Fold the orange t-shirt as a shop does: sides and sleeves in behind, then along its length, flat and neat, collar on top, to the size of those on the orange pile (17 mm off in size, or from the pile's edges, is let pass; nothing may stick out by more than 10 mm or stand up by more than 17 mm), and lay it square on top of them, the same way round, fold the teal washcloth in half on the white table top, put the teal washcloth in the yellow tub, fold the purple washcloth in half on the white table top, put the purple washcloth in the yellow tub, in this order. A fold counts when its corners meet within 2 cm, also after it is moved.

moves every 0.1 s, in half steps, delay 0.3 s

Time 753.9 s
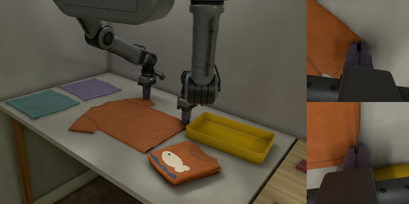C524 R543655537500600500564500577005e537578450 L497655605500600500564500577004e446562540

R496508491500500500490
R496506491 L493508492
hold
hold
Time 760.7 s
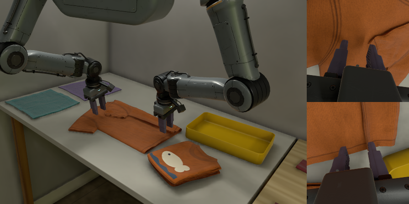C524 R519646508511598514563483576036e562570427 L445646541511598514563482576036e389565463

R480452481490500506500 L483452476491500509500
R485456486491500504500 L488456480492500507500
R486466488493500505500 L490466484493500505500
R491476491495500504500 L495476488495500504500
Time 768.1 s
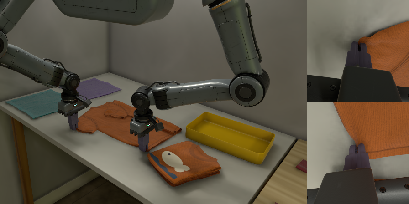C524 R496655482505600506563493577002e569569441 L422656515504600505563493577003e383551447

R502504501e504496558
Re501494564
Re500492570
Re498488575
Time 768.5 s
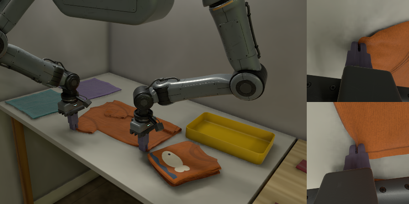C524 R496655482504600506563493577002e571568453 L423656515504600505563493577003e383551447

Re495484580
Re491480583
R504502502e491484561 L502504501
Re497492528 L504500502
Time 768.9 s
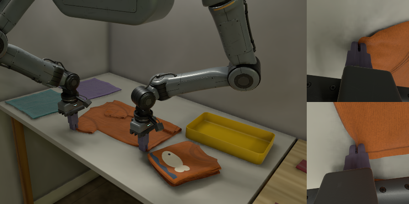C524 R496655482504600506563493577002e571566469 L422656515504600505563493577003e383551447

R504498502497500501500 L508494506
R504496505 L510486512
R505492507 L513474518497500501500
R505486507499500502500 L516466522
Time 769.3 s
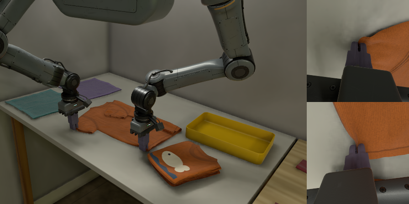C524 R497655482504600505563493577002e570564476 L423655516504600505563493577002e383552447

R507484508 L521464524496500503500
R507486508497500501500 L524462528
R507488508496500503500 L524464528
R507490508 L524468528497500501500
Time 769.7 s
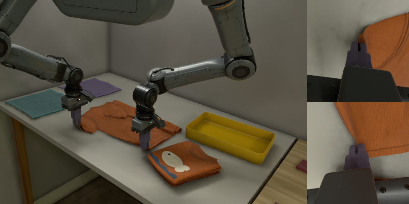C524 R498653483503600504564495577002e571563476 L426650519504600504563494577002e385553447

R509492509497500501500 L524468528496500503500
R508492511497500501500 L523466530
R506490510496500503500 L523466530498500504500
R507488508 L524466528496500503500
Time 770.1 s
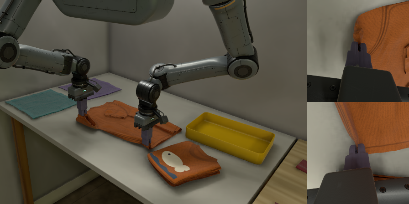C524 R500650485502600502564497577002e573562476 L432641526502600502563497577002e393558449

R508488511496500503500e510488512 L523464530496500503500
R509488509495500504500e511484517 L524466528494500504500
R507488508493500505500e513484514 L523468530492500507500
R507490508492500507500e514486507 L523470530492500507500
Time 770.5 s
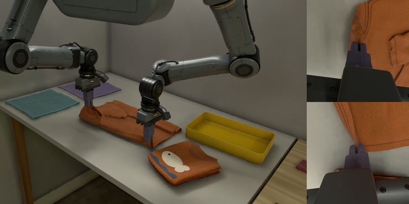C524 R501648487501600500564499577002e574561476 L436634532501600501563499577002e397562452

R506492510491500509500 L523476530491500509500
R507494508489500508500 L524482528489500508500
R509496509489500508500 L524492528489500508500
R506500510489500508500 L524502528489500508500
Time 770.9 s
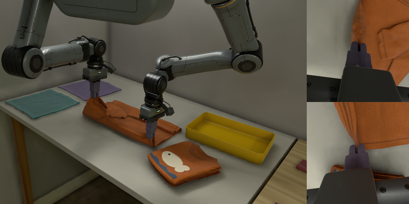C524 R503646489497600496564506577002e577558479 L441627538496600496563506577002e404568459

R507504508491500509500 L524512528491500509500
R506506510491500509500 L523518530492500507500
R507508508489500508500 L522522527490500506500
R509508509490500506500 L524526528490500506500
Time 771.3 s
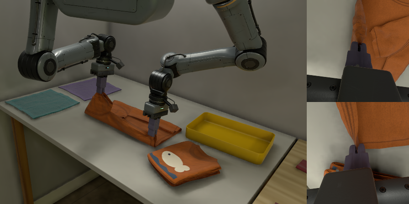C524 R504645491490599487563517576002e580555479 L447625545489599487562517576002e411575475

R509508509492500507500 L523528530491500509500
R507508508491500509500 L523528530491500509500
R507510508491500509500 L524528528492500507500
R506510510491500509500 L524530528492500507500
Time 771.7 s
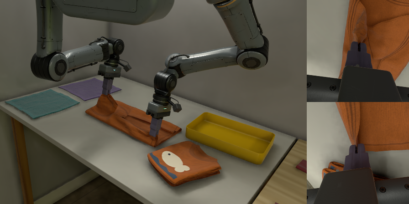C524 R506647493484597480561526575002e581554479 L452631551484597480561526575002e416578487

R506508510489500508500 L522530527490500506500
R506508510490500506500 L523530530490500506500
R509510509490500506500 L523530530491500509500
R509510509491500509500 L524530528491500509500
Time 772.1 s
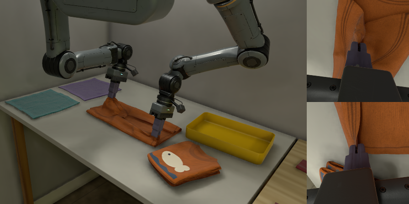C524 R508649495478594473559535572002e581554480 L458637558478594473559535573002e422578498

R507508508491500509500 L522528527492500507500
R505506507492500507500 L521526524493500505500
R504506506493500505500 L519522521494500504500
R504506505494500504500 L514518516494500504500
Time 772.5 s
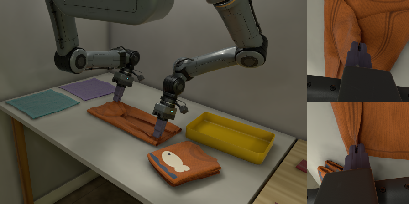C524 R509650497473590467557543570002e580554481 L462643563473590467557543570002e427578508

R503504504496500503500 L510512512
R501502503 L505508507499500502500
R500502500499500502500 L503504504
hold
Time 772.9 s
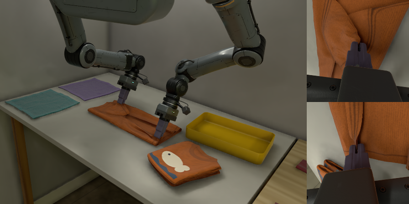C524 R510652498469587462556549567002e579554483 L466648568469587462555549567002e433575518

hold
hold
L498500499
hold
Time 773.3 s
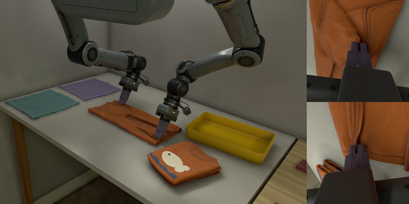C524 R511652499468587461555550567002e579554483 L467649569469587461555550567002e434574520

R502500501
R504500505 L501502503
R507500508
R506500510
R507500508 L502502501
R505500507
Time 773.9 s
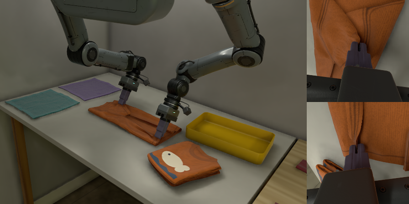C524 R511652499468587461555550567002e579554484 L467650569469587461555550567002e434574521

R505500507 L504502502
hold
hold
hold
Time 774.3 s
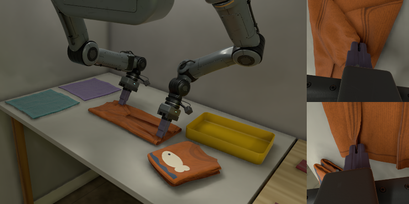C524 R512652501468587461555550567002e579554484 L467650569469587461555550567002e434574521

hold
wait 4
R502498501505500496510 L501498503504500497510
R504496502508500493520 L503496504508500493520
R504494505512500490500 L503496504512500490500
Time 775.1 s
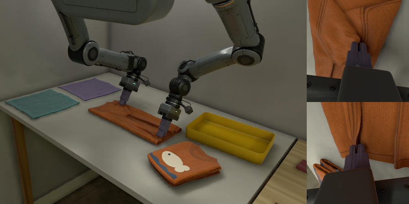C524 R513652502468587461555550567002e579554485 L467650570469587461555550567002e434574521

R505494507513500488530 L504494505513500488533
R507494508514500489500 L507494508514500489500
R508496511514500489500 L508496511514500489500
R512496513513500488500 L512496513512500490500
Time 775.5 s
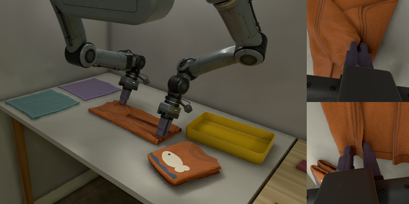C524 R514651502474591468558542570028e580553483 L468649570474591467558542570012e432575518

R513494518512500490500 L513494518512500490500
R518492523511500492500 L516492522512500490500
R519490523511500492500 L519490521511500492500
R518478523511500492500 L519478523511500492500
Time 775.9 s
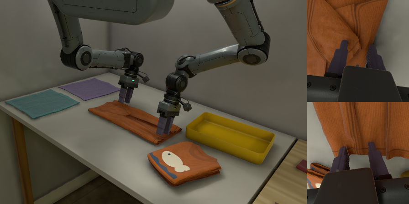C524 R516650505482596478561528574036e583552482 L471648574482596478561528574035e429576514

R519464523512500490500e515478510 L519464523512500490500
R520454526512500490500 L521456524512500490500
R522450527512500490500 L522452527512500490500
R522450527510500489500 L522448527512500490500
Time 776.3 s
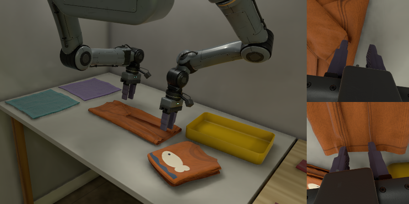C524 R520645511489598486563518576036e586548483 L475643579489598486562518576035e429576513

R521450529509500491500e515468523 L521448524509500491500
R519454528508500493500e516456531 L519452523508500493500
R519458523508500493500e513454531 L519458521507500495500
R511468517507500495500e510462525 L515468514506500496500
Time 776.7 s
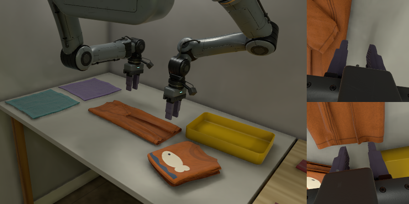C524 R525634517496600495563507577036e589542486 L479632584496600495563507577035e430576513

R508478511e504476518 L509476509505500496500
R504488506501500498500e502488510 L504488505
hold
L500500500
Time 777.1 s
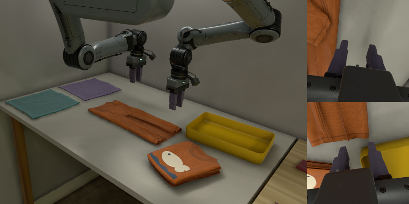C524 R528627521499600500564501577036e591535491 L483625588499600499563501577035e432576514

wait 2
R501500498 L503500499 B500500501
R502500496500502500500 L505500498500502500500 B500499504
R503500495 L510500498500504500500 B501499506
R505500491500504500500 L513500497500504500500 B502499508
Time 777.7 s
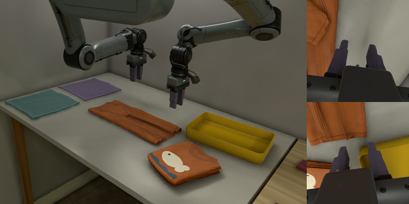C524 R528626521500600500564500577036e592534492 L483624588500600500563500577035e432576514

R505500491500506500500 L514500498500504500500 B502498510
R504500488500506500500 L515500497500504500500 B502498513
R505500485500504500500 L519500494500506500500 B502498515
R506500483500506500500 L522500493500508500500 B502497517
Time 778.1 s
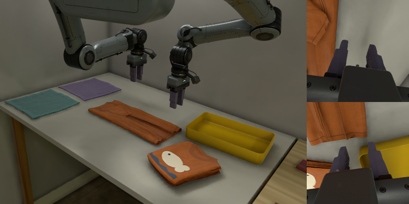C524 R528626521500600500564500577036e593534494 L483624588500600500564500577035e433576514

R506500483500508500500 L525500495500508500500 B503497518
R510500480500508500500 L528500494500508500500 B503497519
R507500481500508500500 L528500494500508500500 B503497521
R506500479500508500500 L527500491500508500500 B504497522
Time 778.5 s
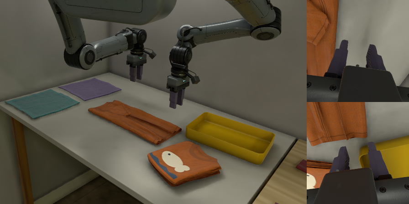C524 R528626521500600500564500577036e594534497 L483624588500600500564500577035e433575513

R507500477500508500500 L529500492500508500500 B504496522
R508500479500510500500 L530500493500510500500 B504496523
R511500479500510500500 L531500491500510500500 B503496523
R509500478500508500500 L530500490500508500500 B503497523
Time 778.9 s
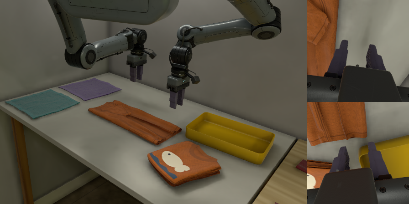C524 R528626521500600500564500577036e596534502 L483624588500600500564500577035e434575513

R507500477498508499500 L529500492500508500500 B504497523
R506500479500510500500 L528500494500510500500 B504496522
R507500481500510500500 L527500496500508500500 B503496521
R511502479500508500500 L530500490500508500500 B503497520
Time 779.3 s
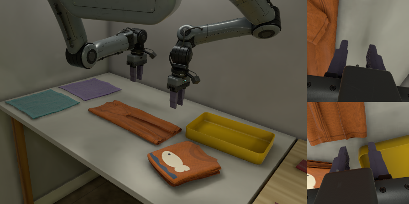C524 R528626521500600500564500577036e598534510 L483624588500600500563500577035e435574512

R507500481500506500500 L524500492500508500500 B503497519
R505500485500506500500 L521500495500506500500 B503497517
R505500487500506500500 L521500495500506500500 B503498516
R505500487500506500500 L519500494500506500500 B502498514
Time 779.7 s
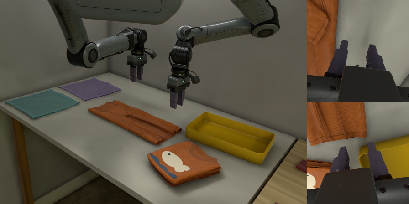C524 R529626521500600500564500577036e599535516 L483624588500600500564500577035e436573511

R503500490500506500500 L514498498500504500500 B502498512
R505500491 L513500497500504500500 B501498509
R504500493500502500500 L510500498 B501499507
L506500496500502500500 B501500505
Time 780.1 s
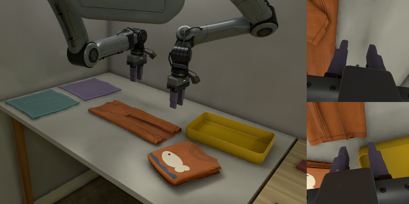C524 R528626521500600500564500577036e599535519 L483624588500600500564500577035e436573511

hold
hold
hold
hold
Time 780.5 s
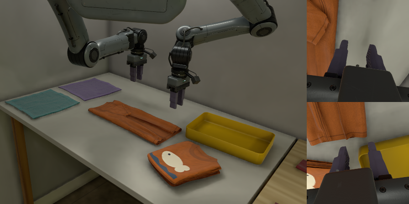C524 R528626521500600500563500577036e599535522 L483623588500600500564500577035e437572511

Re502516483
Re504530466
Re504534462
Re501534462
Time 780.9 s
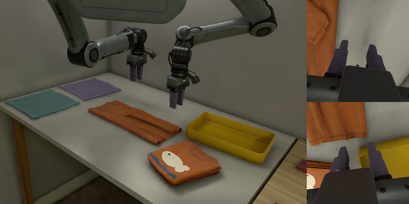C524 R528626521500600500563500577036e599536520 L483623588500600500564500577035e437572511

Re499532463
Re496532464
hold
Re497510489
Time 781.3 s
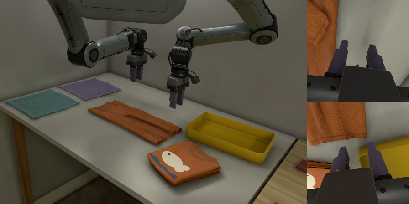C524 R528626521500600500563500577036e599544512 L483623588500600500564500577035e437572511

hold
hold
L500500500
hold
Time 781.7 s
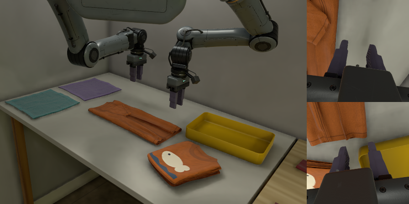C524 R528626521500600500563500577036e599547508 L483623588500600500564500577035e437572511

hold
R496500500502498501500
R490500502501496503500
R483500503502492505500
R475498505504490506500e495510493
R469498504505488507500e491516491
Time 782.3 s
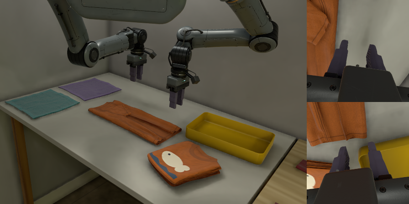C524 R528626521500600501562500578036e599547508 L483623588500600500564500577035e437572511

R463498506504484509500e491516491
R458496508506482510500e490518488
R454494510510480512500e489518486
R450492510512478513500e489518486
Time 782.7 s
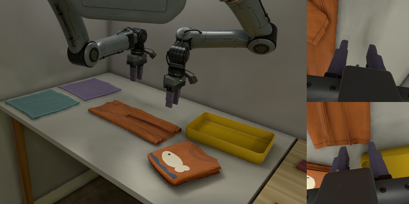C524 R523626522495600503557501582036e598549507 L483623588500600500564500577035e437572511

R447490511512476513500e486520484
R443488516514476512500e484522478
R443486518515474510500e482526477
R445482519517474511500e482526473
